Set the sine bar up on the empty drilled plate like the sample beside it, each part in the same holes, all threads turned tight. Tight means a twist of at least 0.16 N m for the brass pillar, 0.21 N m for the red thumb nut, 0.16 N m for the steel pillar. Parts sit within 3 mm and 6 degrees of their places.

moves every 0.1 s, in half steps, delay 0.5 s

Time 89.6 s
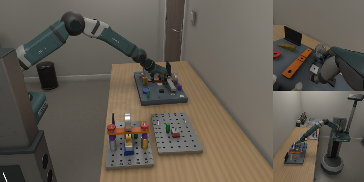C528 R531634535502594534600496505031t515515624i515578625m506543574e434541479

R500512500
hold
hold
hold
hold
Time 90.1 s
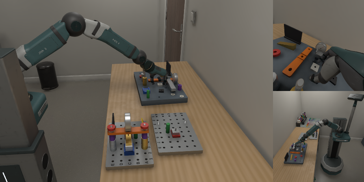C528 R530636535501594534600498504031t515515624i515578625m506543574e434542479

R500504500
R500506500
R499508501
R499510501
R500500500
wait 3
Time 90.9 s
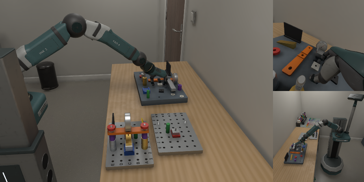C528 R531638535501594535600498504031t515515624i515578625m506543574e435543480

hold
hold
R500502500
R500504500
R500506500
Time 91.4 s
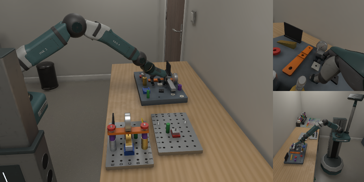C528 R530638535501594534600498504031t515515624i515578625m506543574e435543480

R500510500501500499500
R500500500500500500500
hold
Rt499500501
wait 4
R500504500t499500499
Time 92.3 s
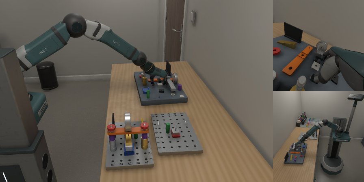C528 R531638535501594534600498504031t515515624i515578625m506543574e435543480

R500508500501500499500
R500510500
R500500500500500500500
hold
Rt499499500
hold
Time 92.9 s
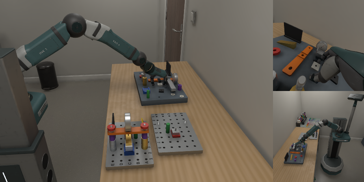C528 R530638535501594535600498504030t515515625i515578625m506543574e435543480

hold
hold
Rt500503501i500496500
Rt500505501i500495500
